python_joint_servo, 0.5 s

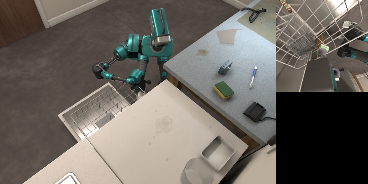R joints 121 48 -67 115 -93 105 -44, 427 -138 650, 0 0 -100, -94 -34 0, 0. Torso joints 105. Camera 1295 -111 1870, -58 -1 -82, -5 100 3
arm.servo_j([2.120, 0.832, -1.172, 2.016, -1.616, 1.837, -0.774])
arm.gripper.move(0.000)
torso.move(0.105)

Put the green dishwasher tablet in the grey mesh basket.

arm.servo_j([2.090, 0.715, -1.246, 1.840, -1.774, 1.606, -0.849])
torso.move(0.106)
